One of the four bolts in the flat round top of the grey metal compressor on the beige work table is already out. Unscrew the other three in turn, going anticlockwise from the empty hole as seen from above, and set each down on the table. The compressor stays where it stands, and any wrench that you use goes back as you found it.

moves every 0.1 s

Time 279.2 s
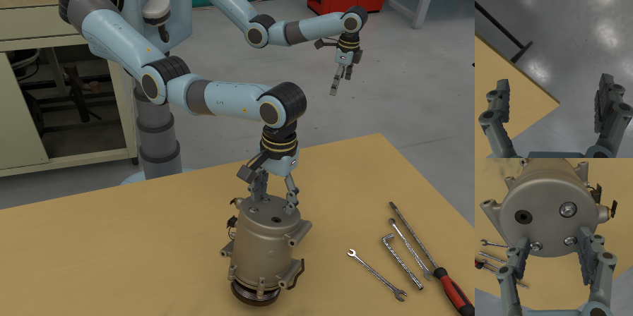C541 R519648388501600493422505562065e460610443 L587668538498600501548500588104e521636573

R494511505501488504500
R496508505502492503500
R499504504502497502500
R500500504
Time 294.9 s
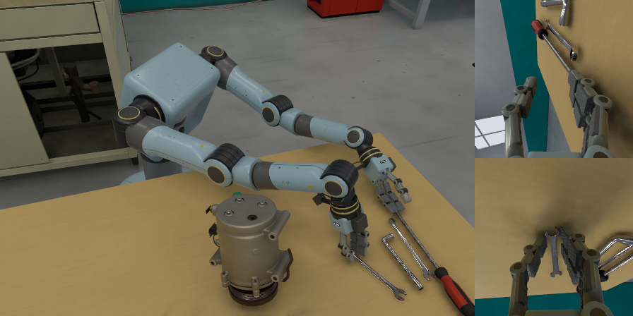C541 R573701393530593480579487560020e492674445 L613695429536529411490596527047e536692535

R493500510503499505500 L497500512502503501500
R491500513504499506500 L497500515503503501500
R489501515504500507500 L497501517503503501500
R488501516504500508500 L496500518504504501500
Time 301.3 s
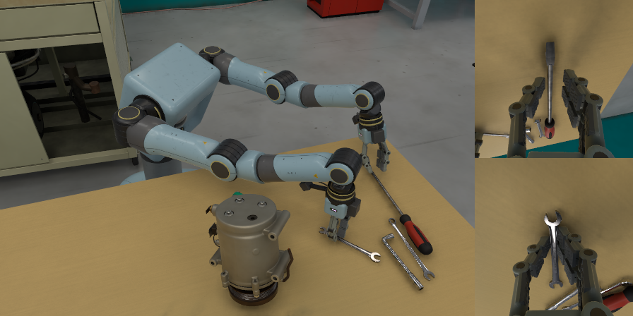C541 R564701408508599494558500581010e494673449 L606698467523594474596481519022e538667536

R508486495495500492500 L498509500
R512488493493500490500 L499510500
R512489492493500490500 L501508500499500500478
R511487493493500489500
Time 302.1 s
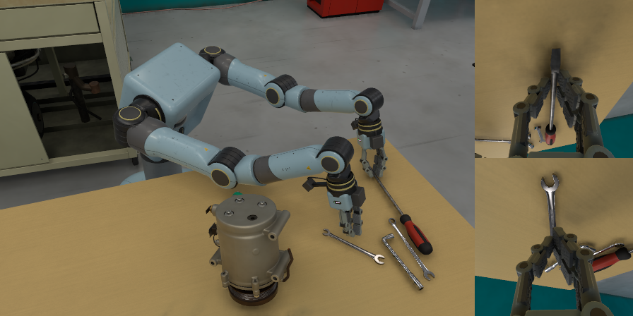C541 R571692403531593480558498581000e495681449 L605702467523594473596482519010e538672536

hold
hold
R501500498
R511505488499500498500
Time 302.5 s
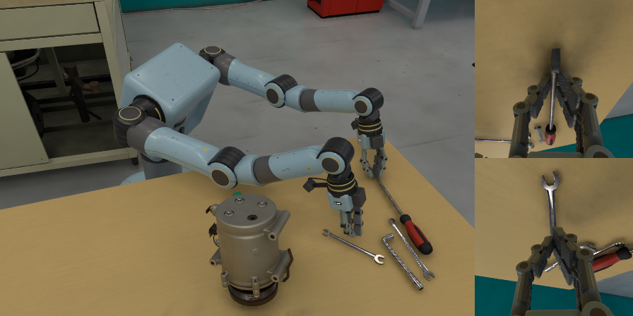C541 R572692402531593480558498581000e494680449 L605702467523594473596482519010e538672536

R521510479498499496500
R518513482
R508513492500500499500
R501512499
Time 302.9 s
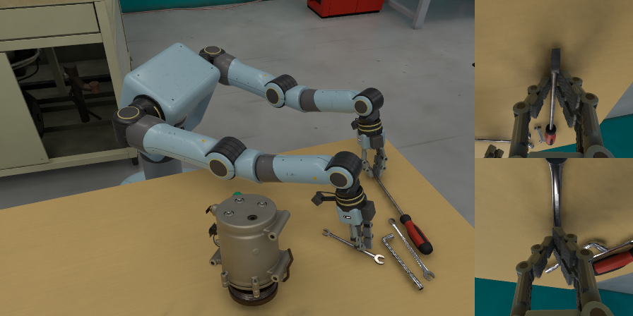C541 R578698396534592479558497582000e494671447 L605702467523594473596482519010e538672536

R500510500
R499506501500500501500
R498504502501500502500
R494504504502500503500
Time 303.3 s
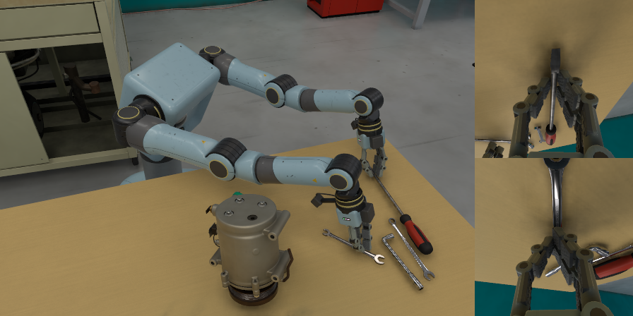C541 R577699397533592479558498582000e494672447 L605702467523594473596482519010e538672536

R490504507503500505500
R486505510504500507500
R483505512506499510500
R481505514507499511500 L499498502
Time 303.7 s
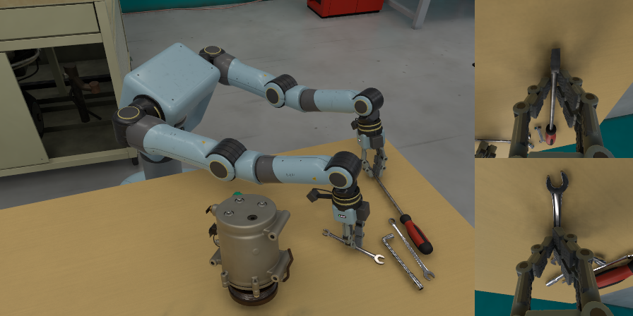C541 R572700400524596485557498582000e494672447 L605702467523594473596482519010e538672536

R479506515507500512500 L499497504
R478506516506500511500 L499497507
R478506515506500511500 L498497510
R480506514506500511500 L497499514
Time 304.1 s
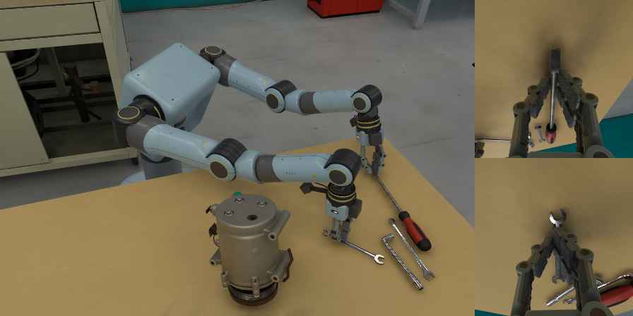C541 R565700405512599492558499582000e494673448 L605701469523593473596482519010e539678536

R483505513506500510500 L497499515
R486505510505500508500 L497499515
R490504506503500505500 L498499513
R498500501500500501500 L498500510
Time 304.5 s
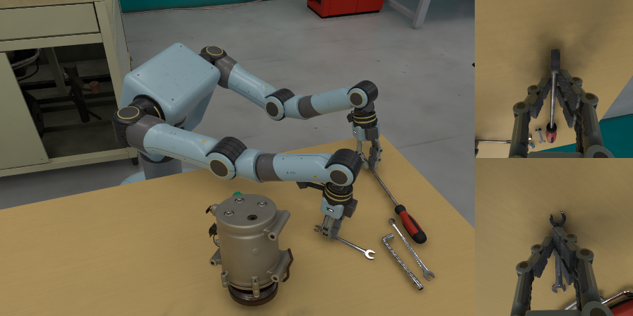C541 R560701409502600499558500582000e494671448 L604701475523593473596482520010e539686537

R507495497497500496500 L499500507
R511492496495500492500
R509491499494500490500 L499499502
R507493502494500490500
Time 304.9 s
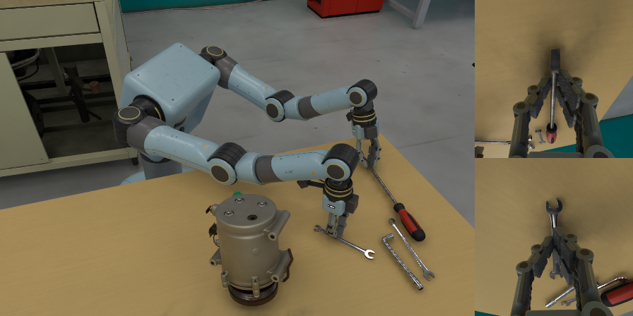C541 R563698408512599492558499582000e494676448 L604701477523594473596482520009e539688537

R506494503495500491500
R504495502497500494500
hold
hold
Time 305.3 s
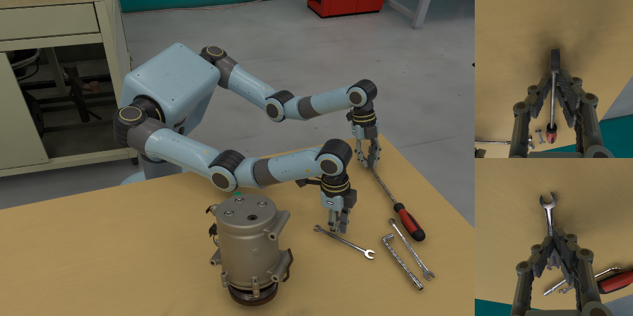C541 R565697409519597488558498582000e495684449 L604701477523594473596482520009e539688537

R500500501500500500500
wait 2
R499500500 L500500500
hold
R500501500e498497501 L500501500e499495502
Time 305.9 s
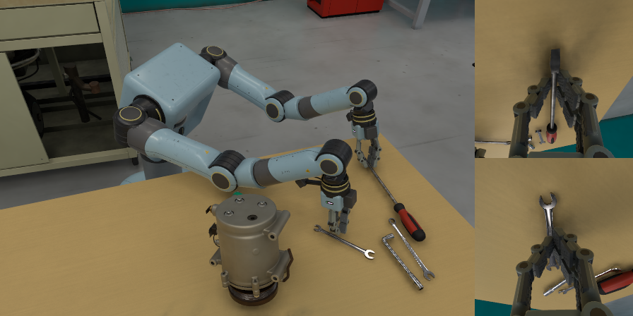C541 R565697409519597488558498582000e495684449 L604701477523594473596482520009e539688537

Re496494502 Le497492503
Re495491503 Le496489503
R499501500e496494502 L499501501e496492503
Re494490503 Le494489504
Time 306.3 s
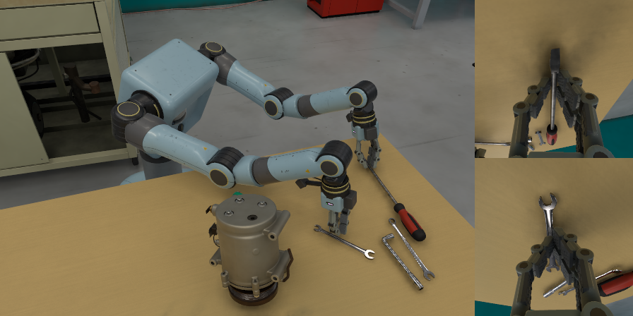C541 R565698409519598489558498582000e493682450 L604702477523594473596482520010e538686538

R499498500e492484504 L499498501500500500500e493481506
Re492484505 L498499501e493481505
Re493484505 Le493482505
Re493483504 Le494481505
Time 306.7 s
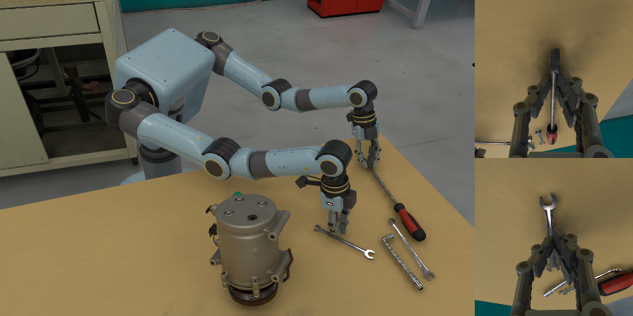C541 R565698409519597488558498582000e490674451 L604701477523594473596482520009e535678540

Re493482504 Le494480504
Re494482504 Le495480505
R499499501e494481504 L499499500e495479505
Re494480504 Le495478504
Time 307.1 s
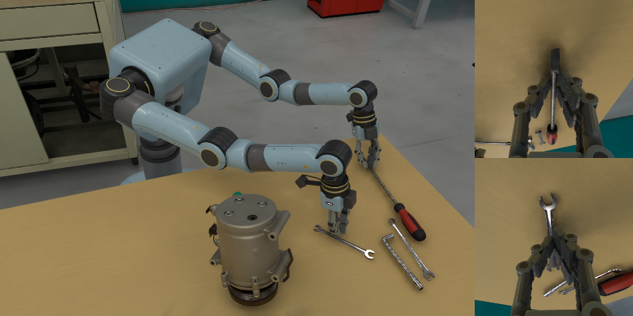C541 R565697409519597488558498582000e488667453 L604701477523594473596482520009e533670542

Re495481503 L499498501e496479504
Re496484503 Le497483504
Re497487502 L500498501e498486503
R500498500e498490502 Le499487502
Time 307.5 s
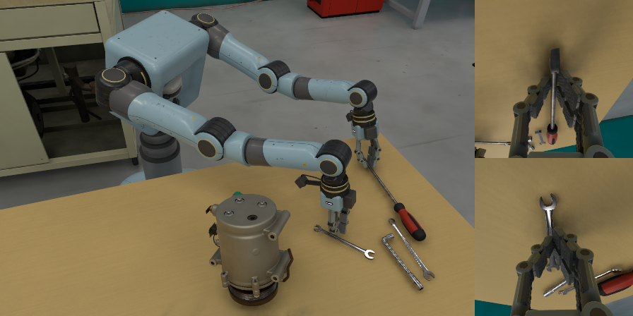C541 R565698409519597488558498582000e486659454 L604701477523594473596482519009e532663544

Re498492501
hold
hold
hold
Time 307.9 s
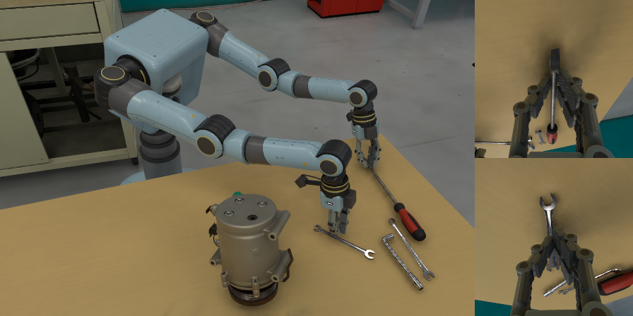C541 R565698409519597488558498582000e486657454 L604701477523594473596482519009e531661544

L499498500
hold
hold
L499498503
L498498506
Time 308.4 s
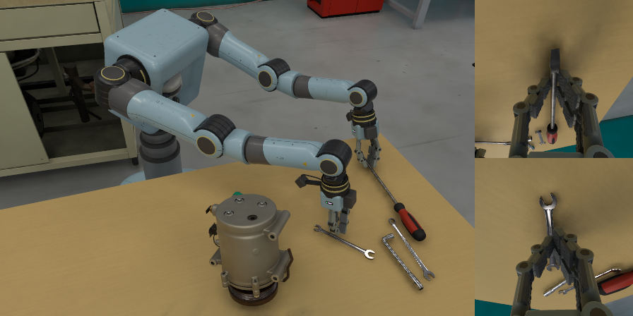C541 R565697409519597489558498582000e486657454 L603701477523594474596482519009e531662544

L497498512
L497498518
L495498525
L494498530
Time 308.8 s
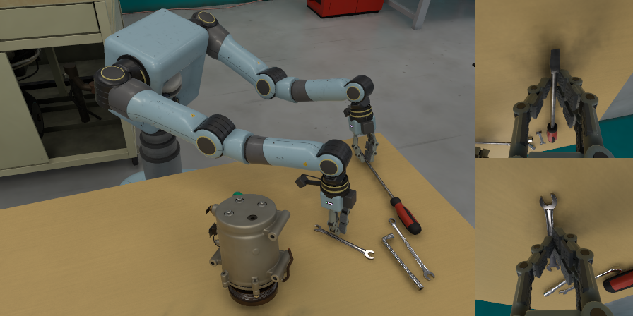C541 R565697409519597489558498582000e486657454 L602700484523594473596482519009e530672546

L490499534499499500500
L487499536498498500500
L482499537496497499500
L479497537494496499500
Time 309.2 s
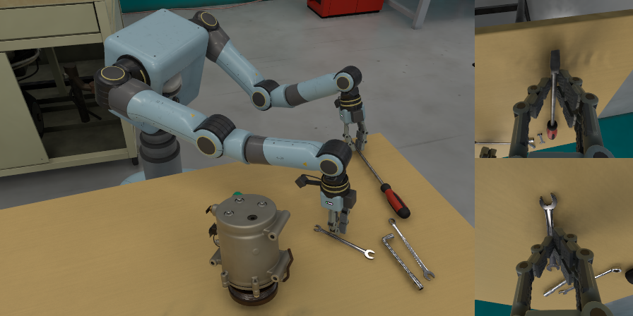C541 R565697409519598489558498582000e486657454 L598700498525592471596481522010e526688552

L477498537493496498500
L478498537493497498500
L478498536494497498500
L479498535494497498500
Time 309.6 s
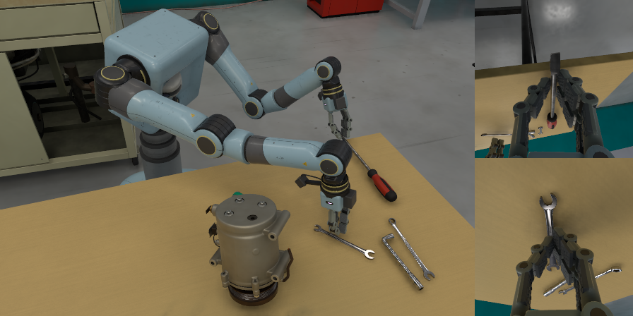C541 R565697409519598489558498582000e486657454 L589699512530588463594480529010e520703561

L480498532494497498500
L482499530494498498500
L485498524495499498500
L488499519496499499500
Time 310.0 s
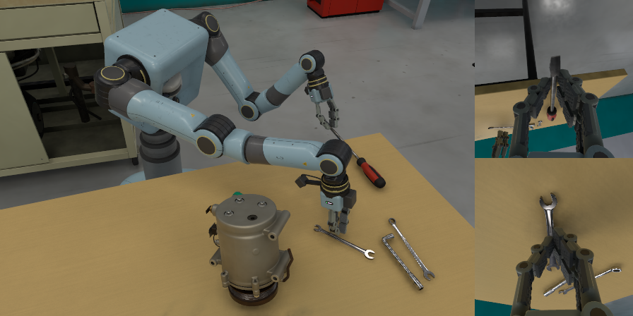C541 R565697409519597489558498582000e486657454 L582699524534584458592479533010e517712572

L492499513497499499500
L495499509
hold
hold
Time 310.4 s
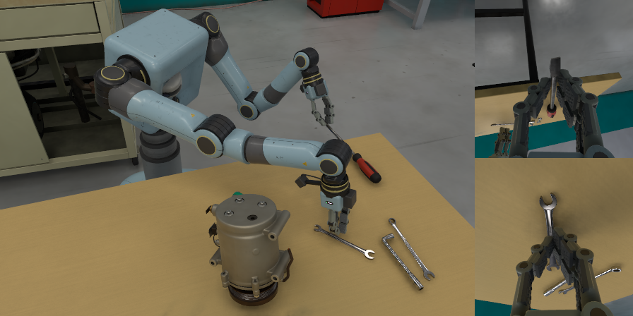C541 R565697409519597489558498582000e486657454 L579698528535582456592479534009e516714577

hold
R491498504500500501530 L500504501
R483498507501500503500 L500508501
R485502506502500504500 L499510501
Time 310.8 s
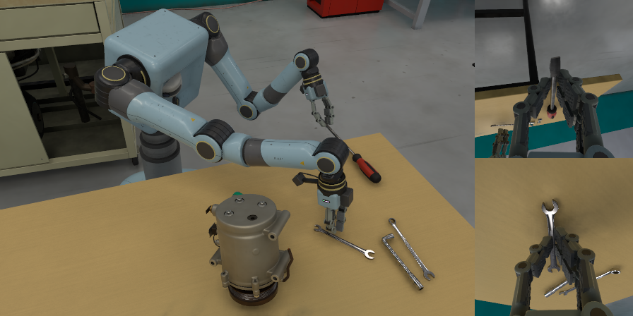C541 R562697410518598489558499582008e485663454 L579700528535582456592479534009e515715578

R493506502 L499508500500500500526
R499509500502500503500 L500505500
R499509500502500503500 L500503500
R500505500
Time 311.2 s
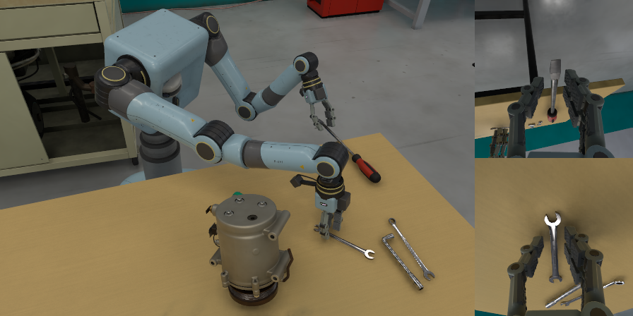C541 R560700410513599492558499582030e485661454 L579703528535582456592479534035e514716579

R499504500500500501483 L499499500
L500496498
L502492495
L505486487501500500500
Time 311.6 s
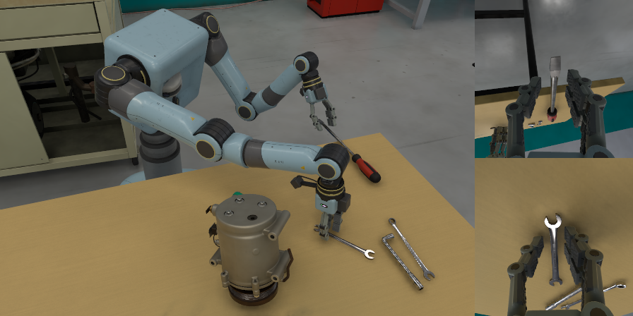C541 R560701410512599492558500582030e485661454 L579702528535582456592479534036e514715577

L508481479502499501500
L514482470504498503500
R499501500 L520486465506497504500
R497501502501500501500 L521489461508498504500
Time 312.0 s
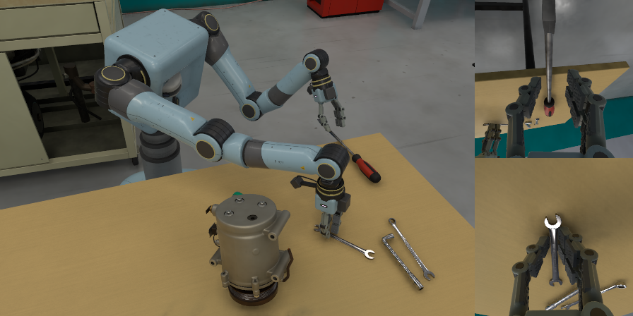C541 R560701410513599492558499582013e485661454 L585695517533586461592481535036e519705564

R494501504502500502500 L518489461509498504500
R490501507503500505500 L514492465510499505500
R487501509503500506500 L511497471509499506500
R485501511504500507500 L509501477509498507500
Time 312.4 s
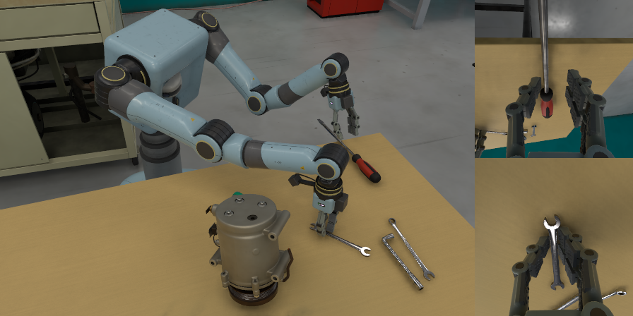C541 R557702413507600495558500582013e485662454 L591693502526593473592484534036e524690551

R484501511504500507500 L507501480509498507500
R485501510503500505500 L504500483510498507500
R487502510 L502500486510499506500
R490503507 L499500489511498506500
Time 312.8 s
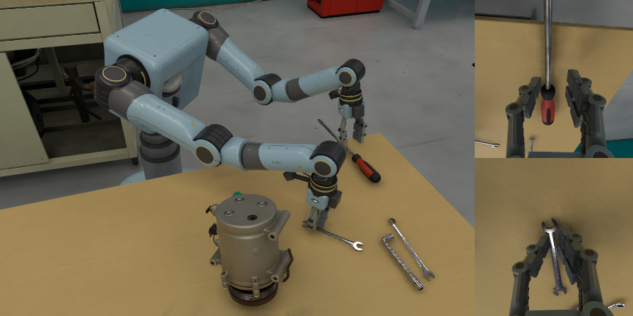C541 R552701417501600499558500582013e484667455 L593693495517598487593488535036e528675546

R493503505 L497500491510498505500
L497499495507499503500
hold
hold
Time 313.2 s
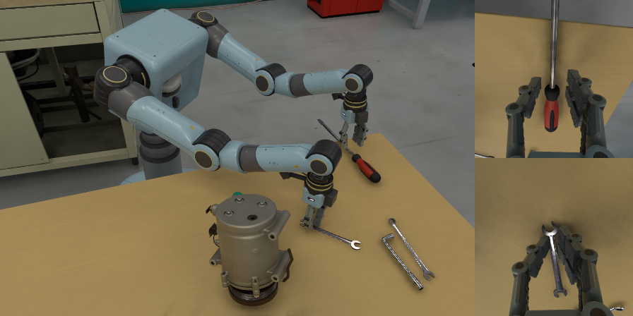C541 R550701418501600499558500582012e483670456 L593693493512599498593489535036e529665543

hold
hold
R500504501e498499501 L500501500e499497501
Re497494502 Le498493502
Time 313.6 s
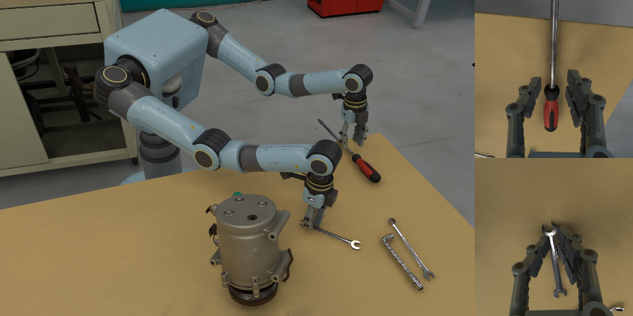C541 R550701418501600499558500582012e483670456 L593693493512599497593489535036e529665543

Re496489502 Le497489503
Re496486502 Le497486504
R499503501e495484503 Le497485504
Re496485502 L500500500e497485504
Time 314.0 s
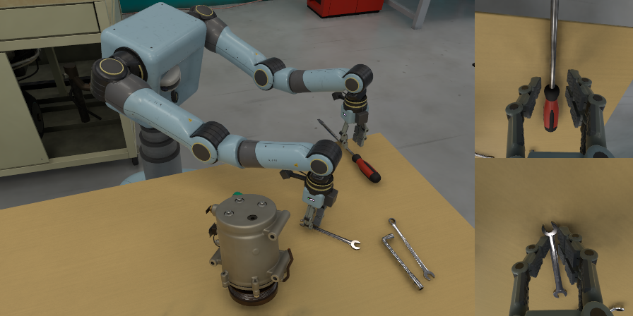C541 R550701418501600499558500582012e482664456 L593694493512599497593489535036e528660544

R500502501e497487502 L500499500e498488503
Re498492501 Le499492502
hold
hold
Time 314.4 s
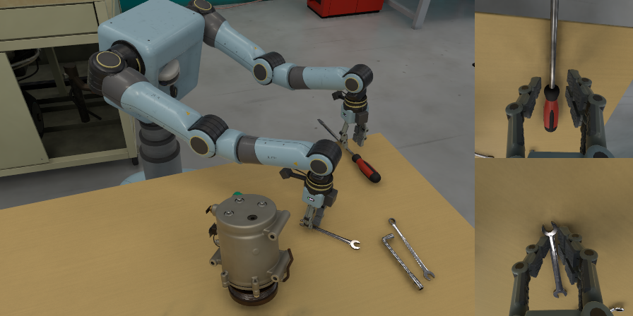C541 R550701418501600499558500582012e481660457 L593693493512599497593489535036e527656545

hold
R500502500 L500498500
hold
hold
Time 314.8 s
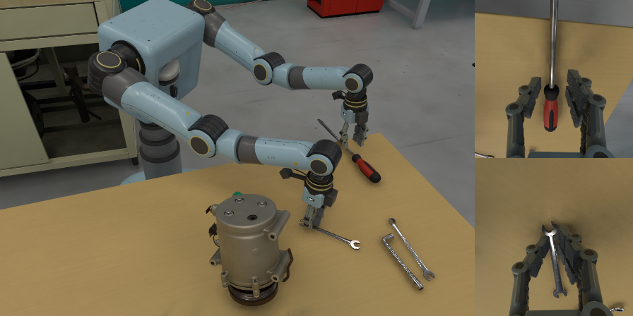C541 R550701418501600499558500582012e481660457 L593693493513599497593489535036e527656545

R499504501
R497505503
R493506505501500500500
R490506507
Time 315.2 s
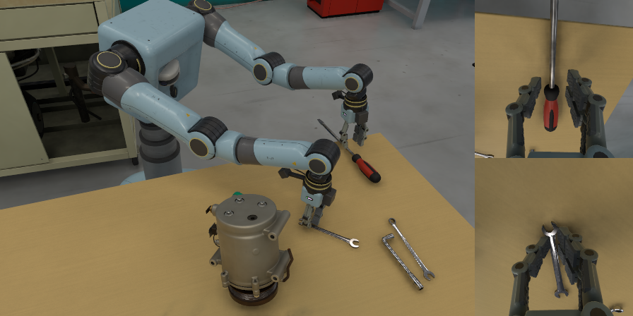C541 R549702419501600499558500582012e480662457 L593693493513599497593489535036e527656545

R489506507
R489505508
R491505507
R494506505
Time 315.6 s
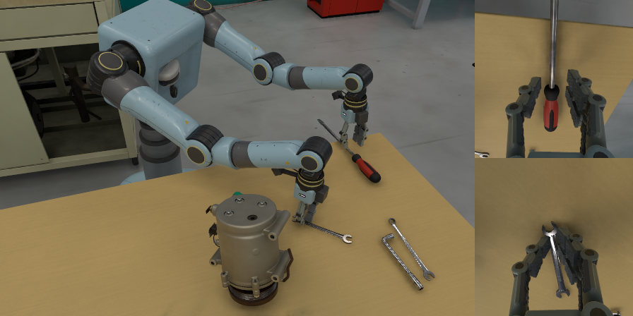C541 R545702421501600499558500582011e478670459 L593693493512599497593489535036e527656545

R496506503
hold
hold
R500502501500500500516 L501507500501500501494
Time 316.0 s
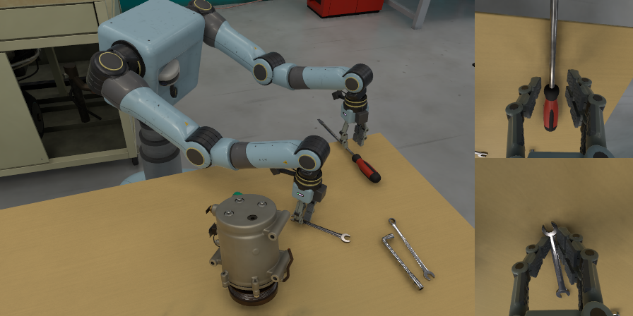C541 R544702422501600499558500582011e477671459 L593693493513599497593489535036e527656545

R501499500500500499500 L502513499
R503496499 L502517499
R504493498499500499500 L501515500
R507491496500496500500 L500512500
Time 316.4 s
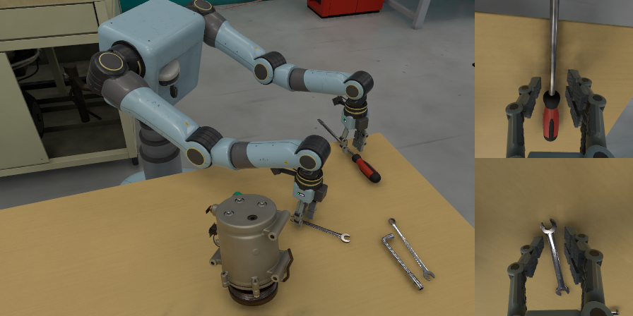C541 R545701421502600499558500582030e478670459 L593699493512599498593490535036e528656545

R511492493500493501500 L499509500
R515496490500491501500 L499504500500500500467
R516499490500491500500
R511500494500494499500 L500499501
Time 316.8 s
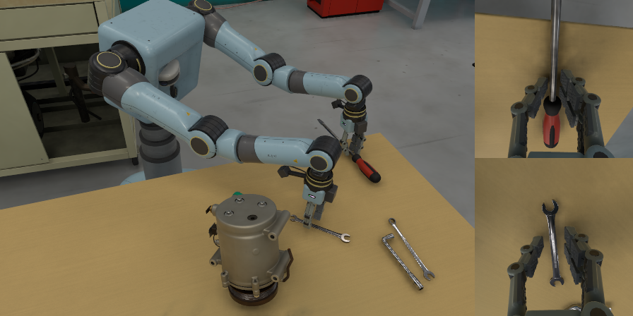C541 R550699418501600500549500587030e481658457 L593702493512599498593490535012e527657545

R505499497
hold
hold
hold
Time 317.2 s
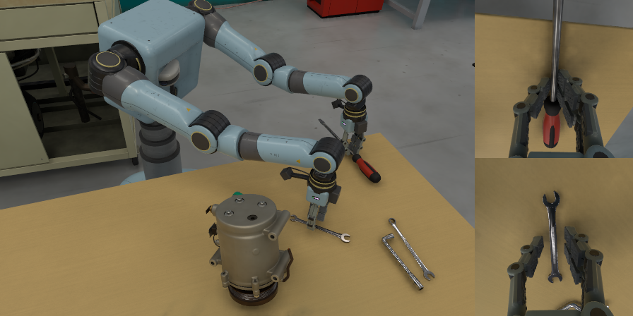C541 R551699417502600500547500588030e482656456 L593702493511599498593490535009e527657546

R499504500500500500494 L500497500
R499507500 L500493500
R499509500500500501500 L500489500
R500506500 L499487500500498500500
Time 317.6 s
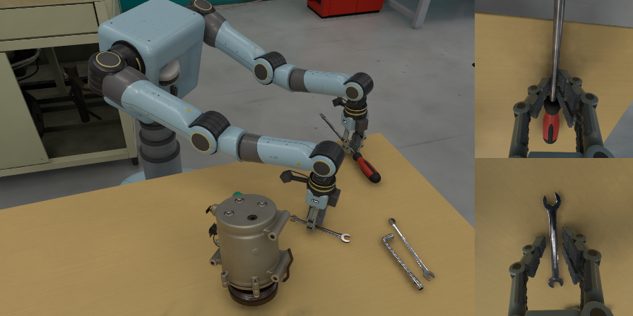C541 R551702417501600500547500588024e482656456 L594700493511599498593490535009e528656545

R500505501 L498490499499492500500
R500505501500500500476 L497493498499486500500
L497495497498480500500
L497496497498476500500
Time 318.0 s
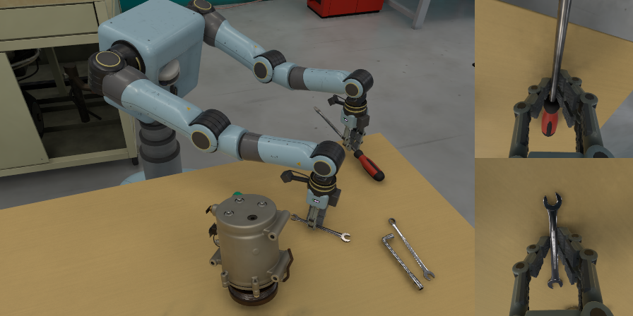C541 R552702418501600500547500588011e482655457 L592696492511599499583491554008e527654545

L496496497497473500500
L496496497497471500500
L496496496496468500500
L495496496496466500500
